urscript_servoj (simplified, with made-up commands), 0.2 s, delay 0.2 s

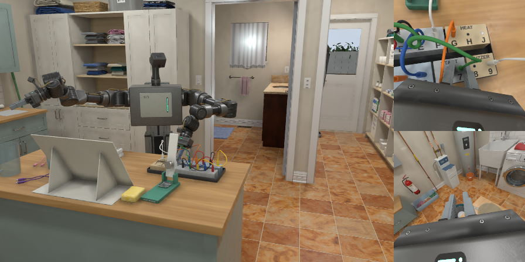R joints 99 44 -63 55 -64 -75 118, 717 -648 369, 47 -81 -35, -87 -50 0, 18. L joints 86 35 -86 100 -57 -14 104, 628 126 60, 42 -42 -80, -71 -70 -1, 22. Torso joints 719. Base. Camera 2264 119 631, -97 7 -25, 7 100 0
right: servoj([1.7364, 0.7732, -1.0920, 0.9601, -1.1105, -1.3068, 2.0510])
right: rq_move(213)
left: servoj([1.4962, 0.6111, -1.4933, 1.7451, -0.9989, -0.2481, 1.8090])
left: rq_move(205)
set_torso([0.719])
set_base([0.000, 0.000, 0.0000])

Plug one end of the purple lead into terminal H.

right: servoj([1.7322, 0.7757, -1.0897, 0.9660, -1.1140, -1.3088, 2.0565])
left: servoj([1.5358, 0.6191, -1.4977, 1.7675, -1.0185, -0.2272, 1.8427])
set_torso([0.720])
set_base([0.000, 0.000, -0.0006])
